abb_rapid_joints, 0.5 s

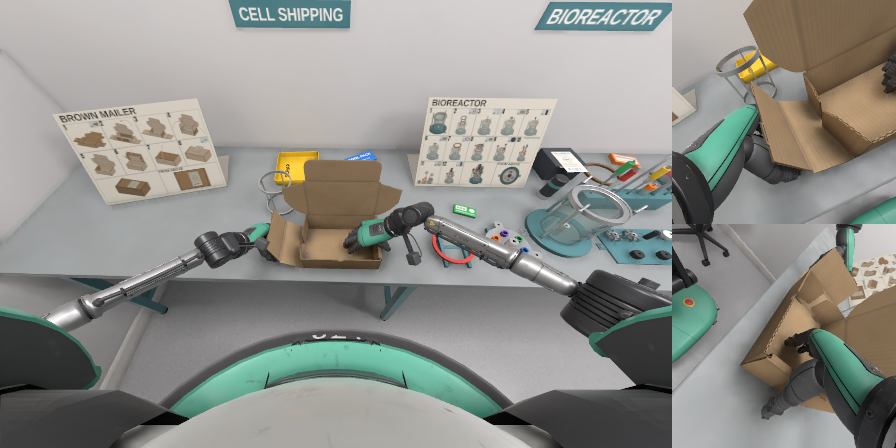R joints 32 40 -61 89 -108 50 119, 411 -102 18, 14 -7 -99, 1 100 -7, 96, tips 15 -13 123, 21 106 124, 3 116 124, -12 107 122, -28 102 104. L joints 13 56 -50 104 25 -31 57, 412 184 30, 0 -31 -95, -100 7 -2, 59, tips 15 -9 124, 24 -84 126, 4 -84 125, -13 -85 122, -27 -84 111. Torso joints 373. Base. Head 0 54. Camera 80 0 639, 57 0 -82, 0 -100 0
T_ROB_R: MoveAbsJ [32.3,40.0,-60.8,89.0,-107.5,50.0,118.6], vmax, fine, tool0;
T_ROB_R: g_MoveTo 96.0;
T_ROB_R: Set_thumb [14.8,-13.3,122.6];
T_ROB_R: Set_index [21.0,105.7,124.2];
T_ROB_R: Set_middle [3.1,115.7,123.6];
T_ROB_R: Set_ring [-12.5,107.0,121.8];
T_ROB_R: Set_little [-27.6,101.5,103.8];
T_ROB_L: MoveAbsJ [12.6,55.5,-50.1,104.1,24.8,-30.8,57.2], vmax, fine, tool0;
T_ROB_L: g_MoveTo 59.5;
T_ROB_L: Set_thumb [14.9,-9.3,124.4];
T_ROB_L: Set_index [23.6,-83.6,125.6];
T_ROB_L: Set_middle [4.2,-84.0,125.0];
T_ROB_L: Set_ring [-12.5,-84.8,121.5];
T_ROB_L: Set_little [-27.0,-84.4,110.5];
Set_torso [372.6];
Set_base [0.0,0.0,0.0];
Set_head [0.0,54.3];

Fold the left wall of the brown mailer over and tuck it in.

T_ROB_R: MoveAbsJ [32.9,38.9,-62.0,87.8,-109.8,51.2,120.2], vmax, fine, tool0;
T_ROB_R: g_MoveTo 92.0;
T_ROB_R: Set_thumb [14.8,-11.4,123.5];
T_ROB_R: Set_index [20.8,107.3,123.9];
T_ROB_R: Set_middle [6.6,99.6,127.3];
T_ROB_R: Set_ring [-12.4,107.0,121.9];
T_ROB_R: Set_little [-28.3,104.2,101.9];
T_ROB_L: MoveAbsJ [2.0,48.2,-41.5,113.3,-1.2,-40.2,68.0], vmax, fine, tool0;
T_ROB_L: g_MoveTo 60.3;
T_ROB_L: Set_thumb [14.8,-9.1,124.4];
T_ROB_L: Set_index [19.6,-84.6,125.1];
T_ROB_L: Set_ring [-12.5,-85.1,121.7];
T_ROB_L: Set_little [-27.6,-86.9,109.3];
Set_base [0.0,-0.1,0.0];
